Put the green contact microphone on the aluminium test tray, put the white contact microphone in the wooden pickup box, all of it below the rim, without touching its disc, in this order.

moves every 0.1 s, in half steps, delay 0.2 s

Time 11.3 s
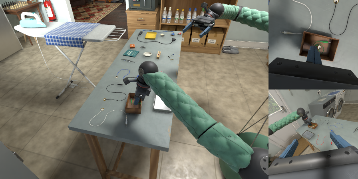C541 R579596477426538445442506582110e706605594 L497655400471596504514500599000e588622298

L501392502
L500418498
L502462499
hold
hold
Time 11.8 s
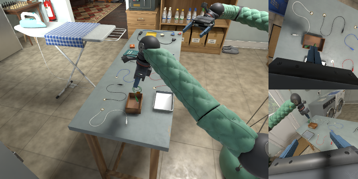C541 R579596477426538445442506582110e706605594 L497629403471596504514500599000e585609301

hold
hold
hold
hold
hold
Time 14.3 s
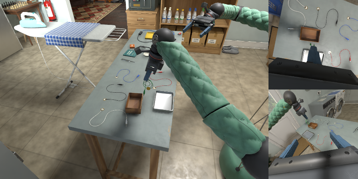C541 R579596477426538445442506582110e706605594 L510624407469595507521500598000e586609298

L580506536502514500500
L572518532502512500500
L549538520502508500500
L525556508
L506560491500500500500
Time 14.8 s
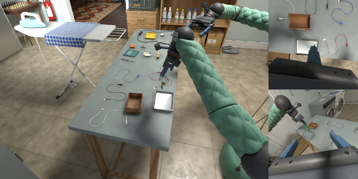C541 R579596477426538445442506582110e706605594 L533626418468594512534500594000e586613297

L498554477
L495548462
L493538453
L493538453
L492542457
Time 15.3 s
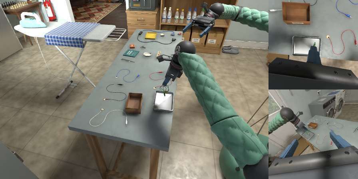C541 R579596477426538445442506582110e705605594 L535641415468594512535500594000e590621292

L492546457
L492544459
L493540461
L497540470
L499538481
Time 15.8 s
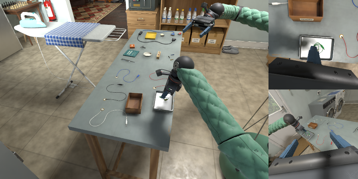C541 R579596477426538445442506582110e706605594 L532653404468594512535500594000e595626282

L500532490500500500518
L501518494
hold
hold
hold
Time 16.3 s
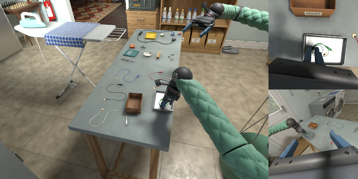C541 R579596477426538445442506582110e706605594 L532662400468594512535500594012e599630278

hold
hold
hold
hold
L500498500
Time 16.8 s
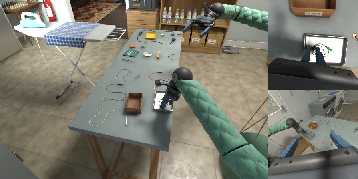C541 R579596477426538445442506582110e706605594 L532662399468594512535500594018e599630278

hold
hold
L502496499
hold
L502486499500504500500
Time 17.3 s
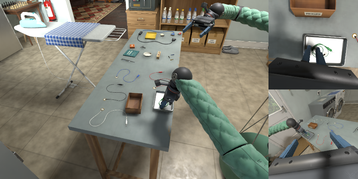C541 R579596477426538445442506582110e706605594 L531662400468594512535500594018e598630279

L502470499500508500500
L500446498500516500500
L497426497498526500500
L484418488498532501513
L467430477498534501500
